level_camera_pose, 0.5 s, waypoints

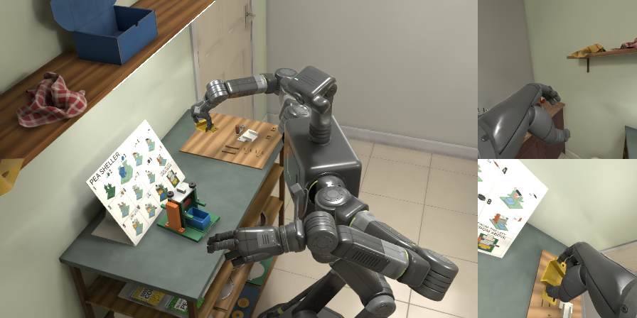R -184 1152 1801, 10 99 14, -78 -1 63, 31, tips 15 15 124, 15 77 126, 6 45 63, -10 43 56, -22 41 51. L -61 874 850, -67 65 35, 73 50 47, 61, tips 15 -8 124, 24 -85 125, 6 -85 125, -10 -40 66, -21 -39 59. Base. Camera 1382, -2 59 80, 100 3 0
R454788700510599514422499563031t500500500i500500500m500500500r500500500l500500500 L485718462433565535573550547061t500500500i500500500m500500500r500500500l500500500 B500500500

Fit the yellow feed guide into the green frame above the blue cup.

R456777676500599517400500503015t501516498i501484497l501499500 L485719462433566535573550547062
